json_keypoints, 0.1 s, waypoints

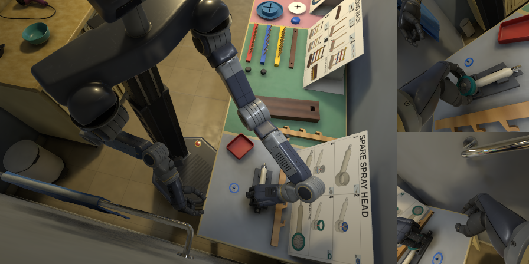R 387 -162 159, 62 44 -65, 58 -82 0, 17, tips 15 24 124, 15 70 126, 6 43 74, -10 40 67, -22 39 59. L 509 35 54, 1 0 -100, 77 64 1, 55, tips 15 -12 125, 24 -81 126, 6 -82 126, -10 -40 66, -21 -39 60. Base. Camera 531 -224 1009, -37 26 -89, 69 72 -8
{"right": {"points": [312.7, -214.8, 237.2, 376.3, -146.4, 159.5, 398.0, -176.9, 159.4], "thumb": [15.1, 24.2, 123.9], "index": [15.1, 69.7, 125.7], "middle": [6.1, 43.5, 74.5], "ring": [-9.9, 40.1, 66.5], "little": [-21.5, 39.1, 59.4]}, "left": {"points": [508.0, 35.0, 173.6, 537.6, 59.2, 53.9, 480.2, 11.6, 53.3], "thumb": [14.7, -12.0, 125.0], "index": [24.0, -81.0, 125.8], "middle": [5.9, -82.1, 125.8], "ring": [-10.1, -39.7, 66.2], "little": [-21.2, -38.9, 59.8]}, "base": [0.0, 0.0, 0.000]}

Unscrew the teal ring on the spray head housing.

{"right": {"points": [312.7, -215.5, 237.7, 375.7, -146.2, 160.4, 397.6, -176.5, 160.1], "thumb": [15.2, 24.0, 123.9], "index": [15.4, 69.4, 124.9], "middle": [5.9, 43.1, 74.5], "ring": [-10.0, 40.2, 66.7], "little": [-20.5, 39.1, 59.4]}, "left": {"points": [507.3, 35.5, 173.5, 530.5, 56.7, 53.7, 485.7, 15.4, 53.3], "thumb": [15.7, -12.0, 124.0], "index": [24.0, -79.0, 124.8], "middle": [5.9, -80.1, 124.8], "ring": [-10.3, -40.0, 65.5], "little": [-21.8, -39.6, 59.2]}, "base": [0.7, 0.0, 0.000]}
